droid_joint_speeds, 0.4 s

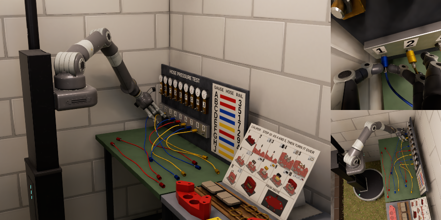R joints -48 71 -12 77 87 -22 75, 731 425 113, 72 6 -70, -20 -94 -28, 9, tips 0 -18 159, 30 95 176, 0 14 161, -30 95 176. Torso joints 986. Base. Camera -508 -1946 830, 47 85 -26, 88 -48 -1

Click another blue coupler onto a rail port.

[-0.01, -0.01, 0.00, 0.03, -0.02, -0.01, 0.04, 0.90, 0.000, -0.069, 0.030, 0.000, 0.056, -0.036, 0.000, 0.102, 0.054, 0.000, 0.063, -0.037, 0.000, 0.000, 0.000, 0.000]
